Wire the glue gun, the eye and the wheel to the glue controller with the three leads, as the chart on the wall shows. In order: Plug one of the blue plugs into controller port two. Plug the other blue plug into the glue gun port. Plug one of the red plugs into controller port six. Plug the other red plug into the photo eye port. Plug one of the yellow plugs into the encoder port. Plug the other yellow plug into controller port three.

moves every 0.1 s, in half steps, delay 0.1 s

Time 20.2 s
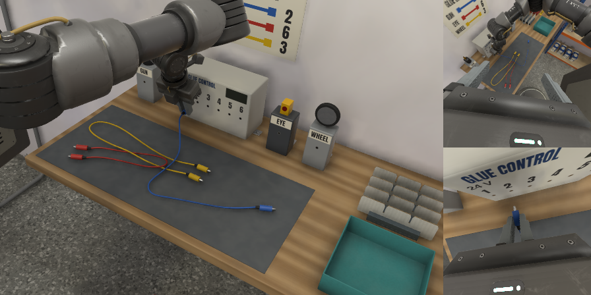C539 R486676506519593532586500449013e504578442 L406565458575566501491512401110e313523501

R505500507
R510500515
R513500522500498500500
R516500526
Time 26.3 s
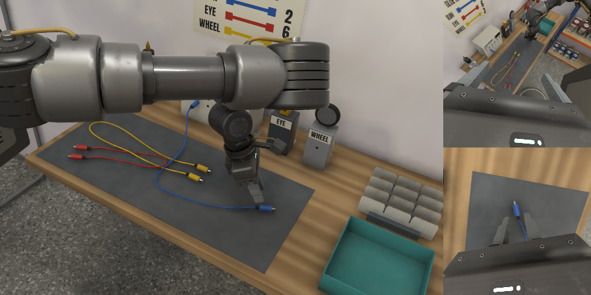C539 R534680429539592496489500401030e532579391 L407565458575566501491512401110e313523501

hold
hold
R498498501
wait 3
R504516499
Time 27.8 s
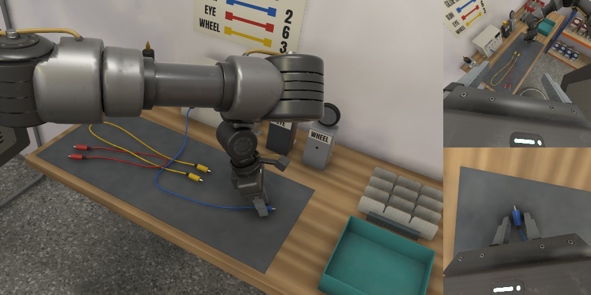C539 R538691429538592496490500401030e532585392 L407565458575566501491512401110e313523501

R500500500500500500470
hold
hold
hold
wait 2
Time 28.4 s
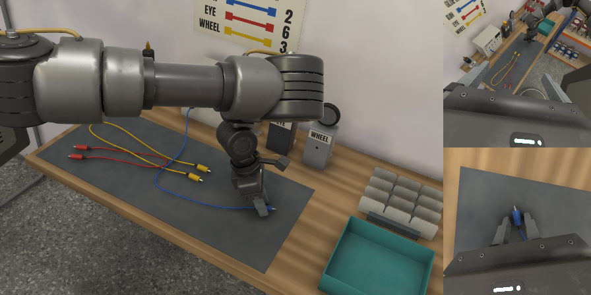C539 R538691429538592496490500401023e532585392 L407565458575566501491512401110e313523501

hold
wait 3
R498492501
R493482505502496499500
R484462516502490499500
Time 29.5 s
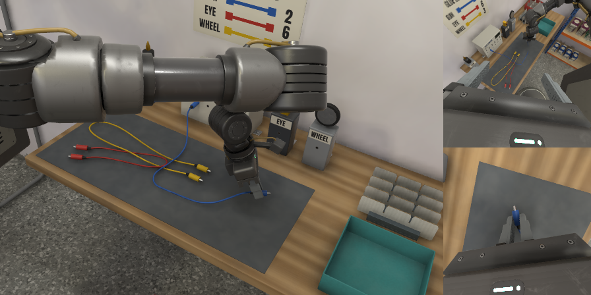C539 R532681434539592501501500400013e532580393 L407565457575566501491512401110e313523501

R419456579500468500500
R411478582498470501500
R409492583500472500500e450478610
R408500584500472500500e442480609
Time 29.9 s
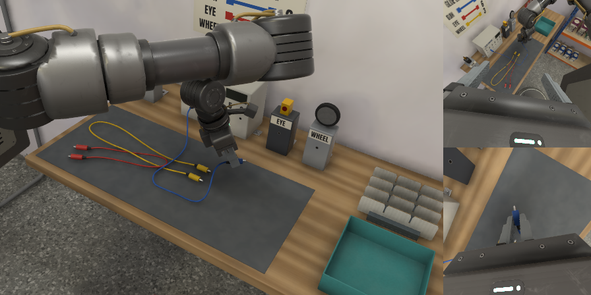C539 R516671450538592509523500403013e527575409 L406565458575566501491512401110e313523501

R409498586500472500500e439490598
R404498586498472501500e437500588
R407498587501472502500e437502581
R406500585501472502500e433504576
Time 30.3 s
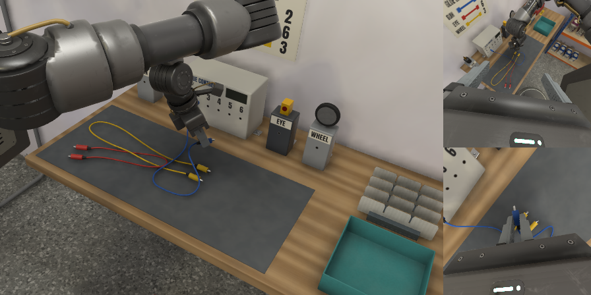C539 R497671467536592516542499409013e514573430 L406565458575566501491512401110e313523501

R409500583501472502500e433504569
R408498584500472500500
R408498584500472500500
R406496585501472502500
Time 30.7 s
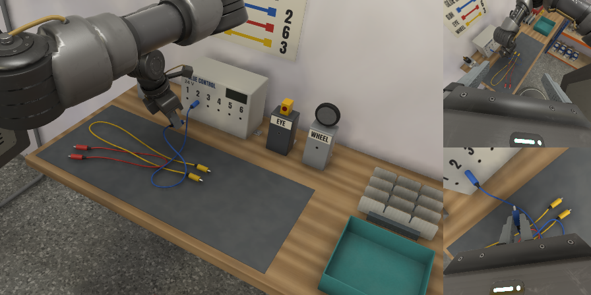C539 R478671485531592522559499419013e500573445 L407566458575566501491512401110e313523501

R406498583501474502500
R408498584502472499500e418502547 Le501500502
R408500584502472499500e414502545
R410500585501472502500e422514535 Le500500500
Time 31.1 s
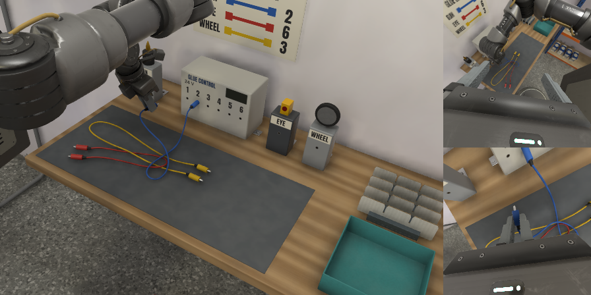C539 R459671503526592528574499433013e484575456 L407565458575566501491512401110e313523501

R416504583501474502500e427522529 Le497500500
R442512577501480502500
R469518571502486499500
R496522557
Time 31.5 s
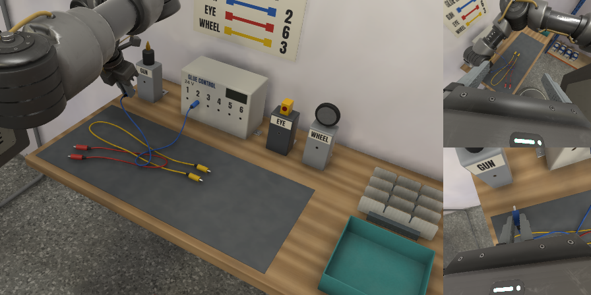C539 R442672520521592532585500447013e468578462 L406565458575566501491512401110e313523501

R511520544501496502500
R517512527
R513506515
hold
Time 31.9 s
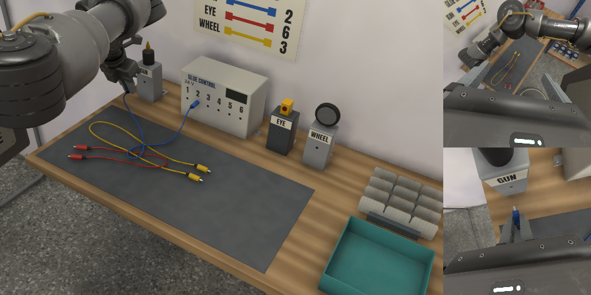C539 R443676530519592533587500450013e462582464 L406565458575566501491512401110e313523501

R502500503
hold
hold
hold
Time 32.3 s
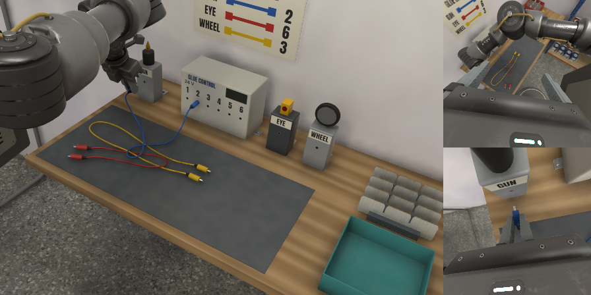C539 R443676531519592533587500450013e462583464 L406565458575566501491512401110e313523501

hold
hold
R500500497
hold
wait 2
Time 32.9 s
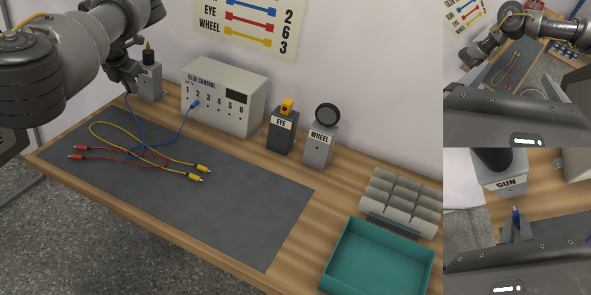C539 R443676530519592533587500450013e462583464 L406565458575566501491512401110e313523501

R505498507
R509498513
R512498521
R516500526
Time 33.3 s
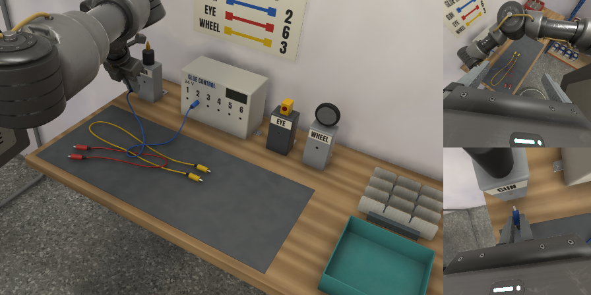C539 R445676532519592533587500450013e461583464 L406565458575566501491512401110e313523501

R516500526
R514500524502502499500
R512498521
R514500520
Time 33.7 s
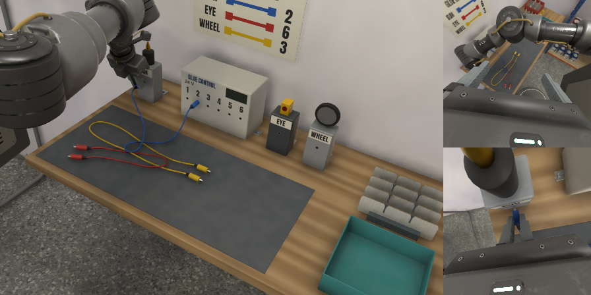C539 R447676537519592533586500450013e458585464 L406565458575566501491512401110e313523501

R514500520
R513500518502500499500
R510500515
hold
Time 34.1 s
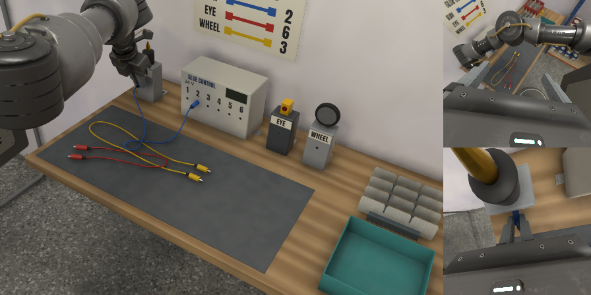C539 R448676539519593532587500450013e455586465 L406565457575566502491512401110e313523501

hold
R507500510
R503498505
R501498502
R498498497
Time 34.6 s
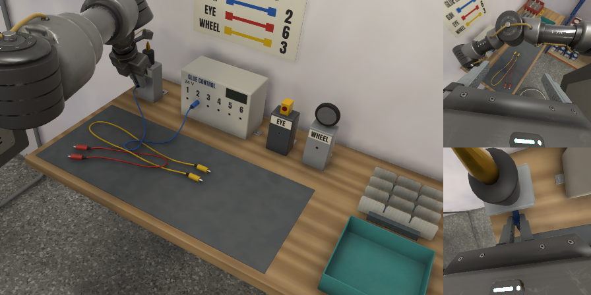C539 R448676539519593533586500450013e455586465 L406565457575566501491512401110e313523501

hold
R498498497
hold
hold
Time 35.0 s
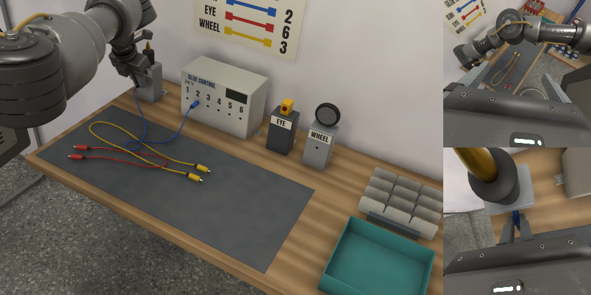C539 R448676539520592534586500450013e456585465 L407565458575566501491512401110e313523501

R499498498
hold
hold
hold
R500498500
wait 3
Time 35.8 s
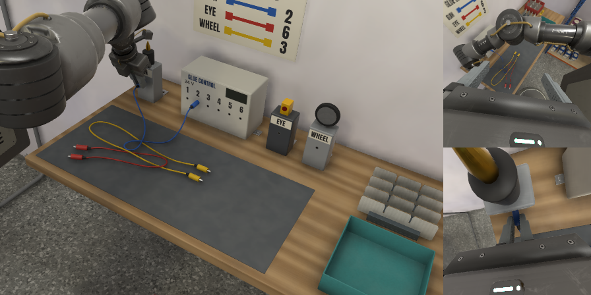C539 R448676539519592533586500450013e456585465 L406565458575566501491512401110e313523501

R499500498502500499513
R499500498500500500500
hold
hold
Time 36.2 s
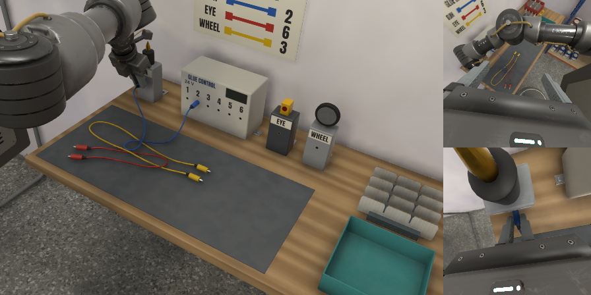C539 R448676539520592533586500450022e456585465 L407565458575566501491512401110e313523501

hold
hold
R499490496
R496480491500498500500
R489472481500492500500
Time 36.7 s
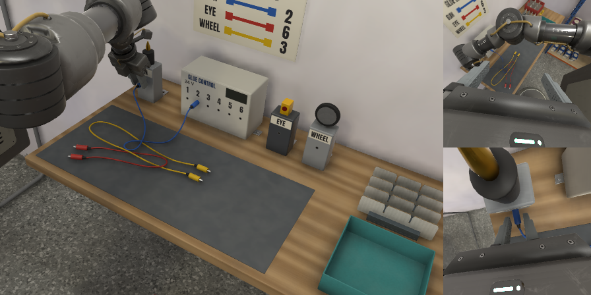C539 R448675538520592533586500450026e457585465 L407565458575566501491512401110e313523501

R485470469500482500504
R480472453500466500500
R474480438500452500500
R468492422498436501500
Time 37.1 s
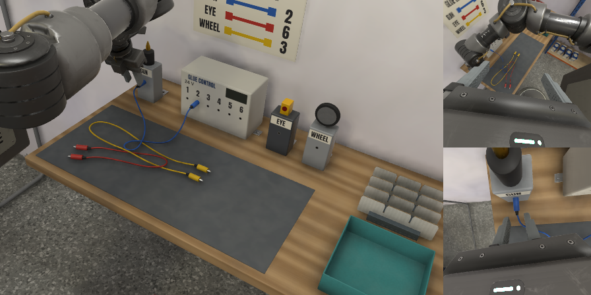C539 R445670532515592536592500461030e466578463 L406565458575566501491512401110e312523501

R465502415498426501500
R465508412498422501500
R463508411498420501500e560486470
R463510409498420501500e551486472
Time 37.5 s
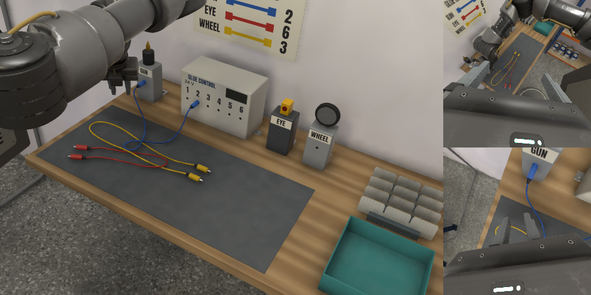C539 R437669513494592538599500516030e482573457 L407565458575566501491512401110e312523501

R464510406500418500500
R464510406500418500500
R464508406498420501500
R466508406498422501500
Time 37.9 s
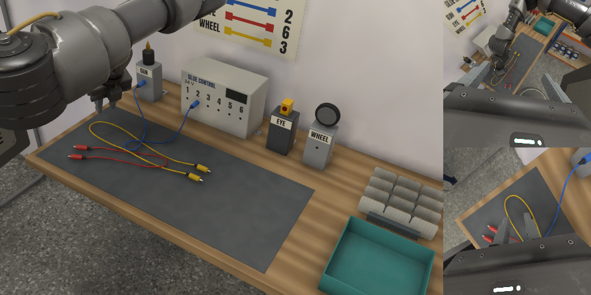C539 R430671494475592529574499567030e491570451 L407565458575566501491512401110e312523501

R466510406498422501500
R470516411497428500500e514520492
R474520421497436500500e508524497
R481526438500454500500e495522503
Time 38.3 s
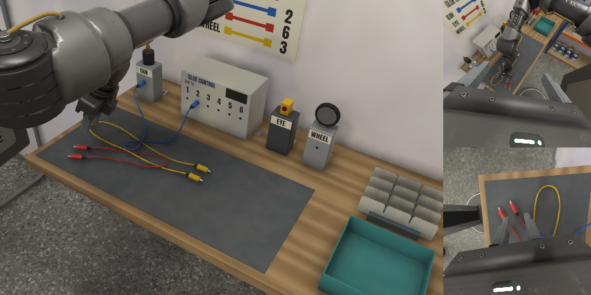C539 R423673476464593511530500595030e495572449 L406565458575566501491512401110e313523501

R488530455500470500500e493520507
R493524476500484500500
R496520488
R498510497
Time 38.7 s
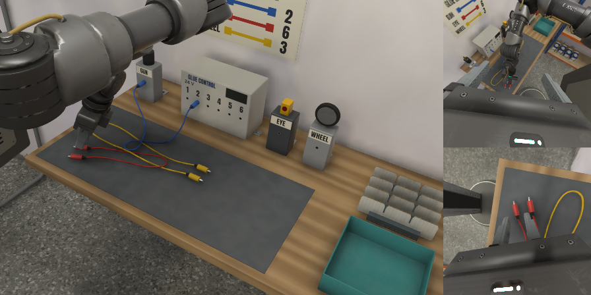C539 R421679468463593504510500599030e494576449 L406565458575566501491512401110e313523501

R499504498
hold
hold
R496516501
R490532500500498500500e496540501
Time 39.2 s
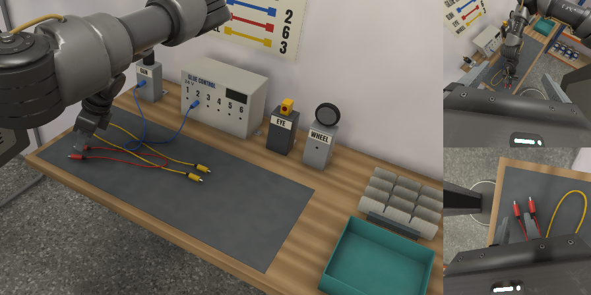C539 R421680467463593504510500599030e494577449 L406565458575566501491512401110e313523501

R484548499e494560499
R483552500500498500500e488560501
R486540500
R491524501
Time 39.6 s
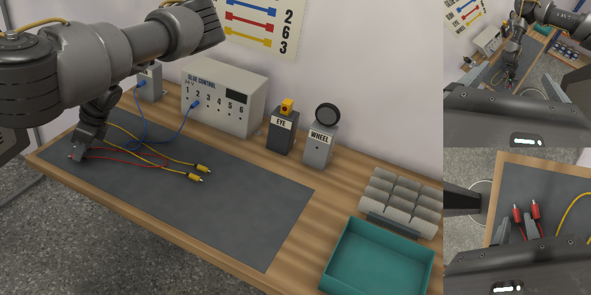C539 R417689467462593503509500600030e492587450 L407565458575566501491512401110e313523501

hold
R499502498500500500500
R500500500500500500470
R500500500
hold
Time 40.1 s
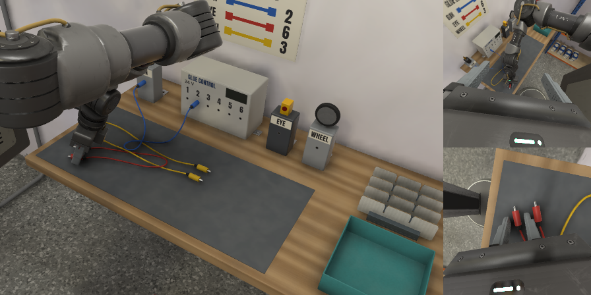C539 R417691467462593503509500600030e491590450 L406565458575566501491512401110e313523501

hold
hold
hold
hold
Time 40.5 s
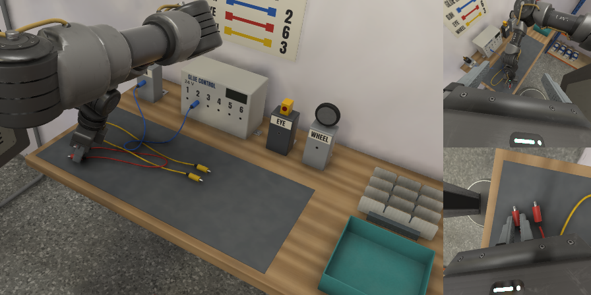C539 R417691467462593503509500600013e491590450 L406565458575566501491512401110e313523501

hold
R503492500500502500500
R508482501500506500500
R519462503500516500500
R535446505500526500500
R556434510500540500500
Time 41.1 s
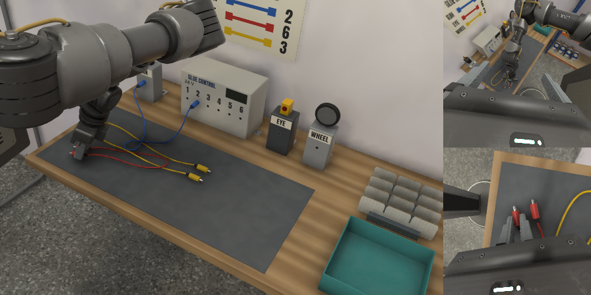C539 R418688468463593505514500599013e493588449 L406565458575566501491512401110e313523501

R575432513500552500500
R591442515500562500500
R605458514500568500500e567462436
R616478516500572500500e563476434
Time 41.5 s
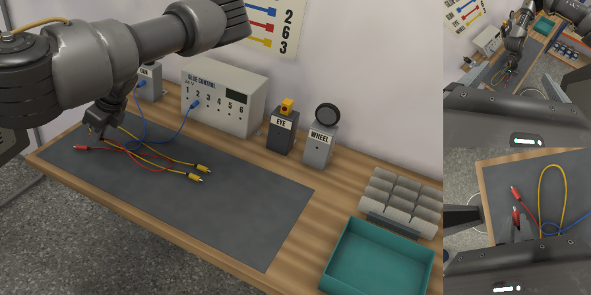C539 R433674470467593518547500588013e506578439 L406565458575566501491512401110e312523501

R623490519500574500500e558488433
R625496518500574500500e549492437
R628498515500574500500e542492441
R630498514499574498500
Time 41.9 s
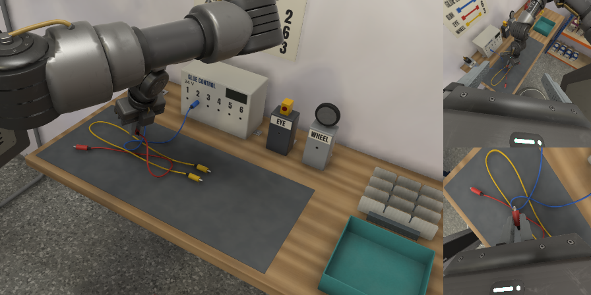C539 R454671473478593531582500558013e518574425 L407565458575566501491512401110e312523501

R630498514499574498500
R630500514499574498500
R630498514500574497500
R625500515500570497500e507492485
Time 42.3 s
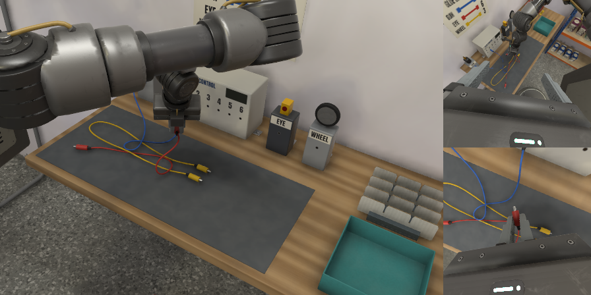C539 R484671477499593537600501502013e524573415 L407565458575566501491512401110e313523501

R615506517502564499500
R595512524500550500500
R577520529500536500500
R551520535499520498500
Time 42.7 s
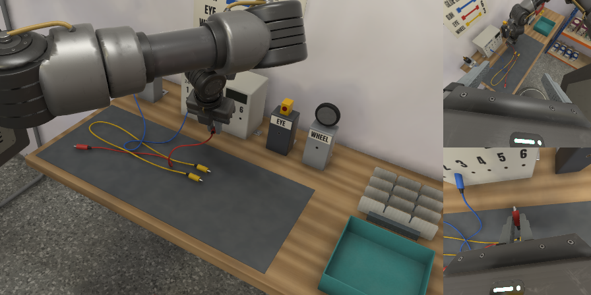C539 R508672480515593534591501458013e525573413 L407565458575566501491512401110e313523501

R531520534
R517512527
R508504519
hold
